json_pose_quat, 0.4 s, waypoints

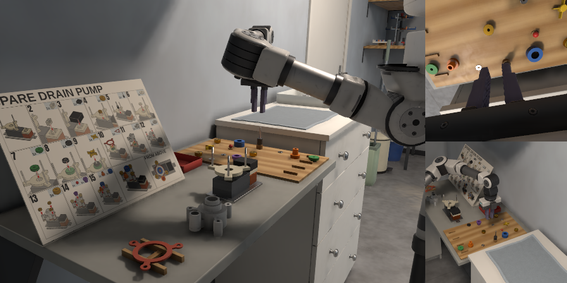R 601 -333 158, 0 0 -100, 95 -30 0, 18. Base. Camera 419 858 363, 26 -93 -26, -96 -27 1
{"arm": {"position": [0.601, -0.333, 0.158], "rotation": [0.001, -0.806, -0.592, -0.002], "gripper": 0.018}, "base": [0.000, 0.000, 0.000]}

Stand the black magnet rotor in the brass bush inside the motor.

{"arm": {"position": [0.599, -0.384, 0.113], "rotation": [-0.003, -0.806, -0.592, -0.003]}}
